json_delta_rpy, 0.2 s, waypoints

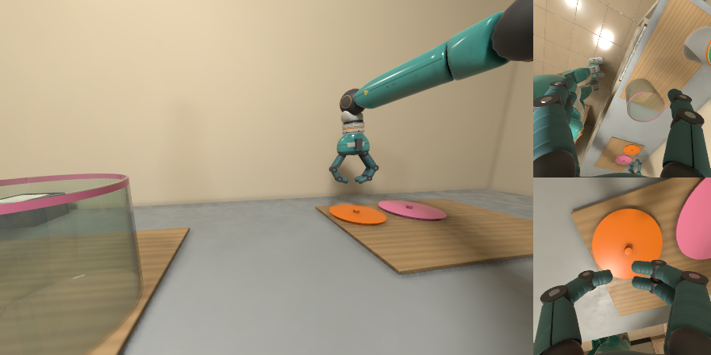R 468 -576 974, -5 -4 -100, -62 -78 7, 24, tips 0 -21 130, 12 20 131, -12 20 131. L 386 266 1271, 1 0 -100, 100 -8 1, 126, tips 0 75 145, 12 -74 147, -12 -74 147. Base. Head -35 10. Camera 183 -55 1086, 81 -56 -18, -57 -82 0

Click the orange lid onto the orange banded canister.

{"right": {"position": {"x": 1.2, "y": 1.7, "z": 0.3}, "rotation": {"roll": -0.2, "pitch": 0.2, "yaw": 0.0}, "thumb": {"thumb_x": 0.0, "thumb_y": -0.1, "thumb_z": 0.0}, "index": {"index_x": 0.0, "index_y": -0.1, "index_z": -0.1}, "middle": {"middle_x": 0.0, "middle_y": 0.1, "middle_z": -0.1}}, "left": {"position": {"x": 1.4, "y": 2.2, "z": -0.8}, "rotation": {"roll": -0.2, "pitch": 0.0, "yaw": 0.0}}, "base": {"forward": -5.2, "left": -8.1, "turn_left": -1.2}, "head": {"pan": 0.1, "tilt": 0.0}}
